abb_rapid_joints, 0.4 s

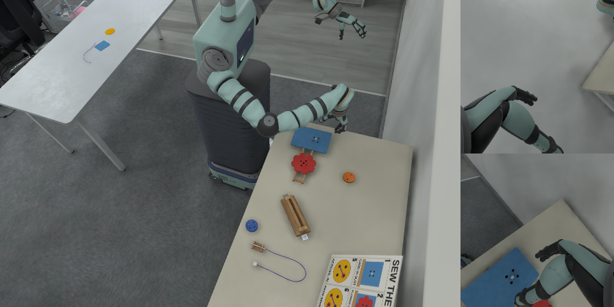R joints 67 39 -53 80 104 -110 79, 522 -138 135, -53 -2 -85, 84 10 -53, 69, tips 13 -1 105, 17 80 107, 3 81 105. L joints 65 90 -58 133 53 -58 88, 499 239 300, 41 -9 -91, -89 19 -42, 81, tips 13 10 103, 18 -89 104, 3 -90 105. Torso joints 280. Base. Camera 549 -959 1149, -31 45 -84, 91 40 -12
T_ROB_R: MoveAbsJ [67.1,39.0,-52.8,79.9,104.0,-110.4,78.7], vmax, fine, tool0;
T_ROB_R: g_MoveTo 69.3;
T_ROB_R: Set_thumb [12.7,-1.2,104.8];
T_ROB_R: Set_index [17.2,80.0,106.9];
T_ROB_R: Set_middle [3.5,81.3,105.0];
T_ROB_L: MoveAbsJ [65.4,89.8,-57.5,132.6,52.9,-57.7,88.0], vmax, fine, tool0;
T_ROB_L: g_MoveTo 80.6;
T_ROB_L: Set_thumb [12.8,10.3,103.3];
T_ROB_L: Set_index [17.8,-89.0,104.3];
T_ROB_L: Set_middle [3.4,-89.5,105.3];
Set_torso [279.7];
Set_base [0.0,0.0,0.0];

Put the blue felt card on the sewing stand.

T_ROB_R: MoveAbsJ [70.7,27.4,-55.1,51.4,108.2,-113.3,69.4], vmax, fine, tool0;
T_ROB_R: g_MoveTo 50.4;
T_ROB_R: Set_thumb [12.6,8.3,104.5];
T_ROB_R: Set_index [17.4,69.6,105.1];
T_ROB_R: Set_middle [3.5,70.3,105.0];
T_ROB_L: MoveAbsJ [65.4,89.8,-57.5,132.6,52.9,-57.6,88.0], vmax, fine, tool0;
T_ROB_L: Set_thumb [12.7,10.2,103.3];
T_ROB_L: Set_middle [3.4,-89.4,105.3];
Set_base [0.1,0.1,0.0];
